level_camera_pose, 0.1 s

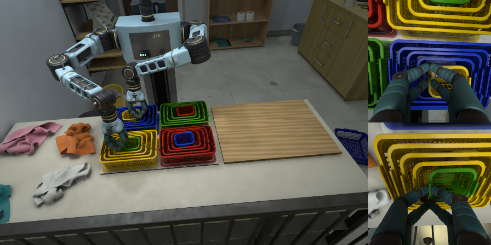R -318 710 606, 4 98 -20, 100 -3 7, 0, tips 19 -8 132, 19 9 131, -19 6 131, -19 -7 131. L -260 711 804, -1 98 -20, -99 -3 -10, 0, tips 19 7 131, 19 -7 131, -19 -9 131, -19 9 131. Base. Camera 806, -4 70 72, 100 5 0
R420678401504598480600497507000t500500500i500500500m500500500r500500500 L435678451499598480401497490000t500500500i500500500m500500500r500500500 B500500500

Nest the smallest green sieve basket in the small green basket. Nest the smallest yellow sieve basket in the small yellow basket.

R420677401506598480600495507000t500514493i500479489m500482490r500518490 L435677451498598480401496490000t500497498i500505497m500509497r500491497
